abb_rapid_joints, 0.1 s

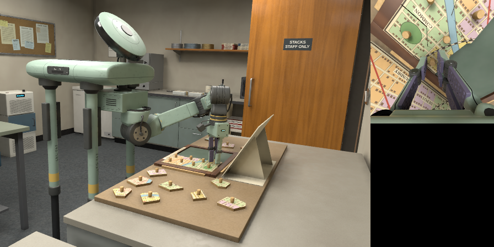R joints -57 106 68 117 66 101 70, 617 -33 48, 0 0 -100, -71 70 0, 19. Torso joints 600. Base. Camera 950 -1096 403, -40 90 -20, 91 41 4
MoveAbsJ [-57.2,105.7,68.1,116.6,65.8,101.5,69.6], vmax, fine, tool0;
g_MoveTo 19.1;
Set_torso [599.5];
Set_base [0.0,0.0,0.0];

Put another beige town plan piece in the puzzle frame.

MoveAbsJ [-57.2,106.2,67.6,116.1,65.3,101.8,69.5], vmax, fine, tool0;
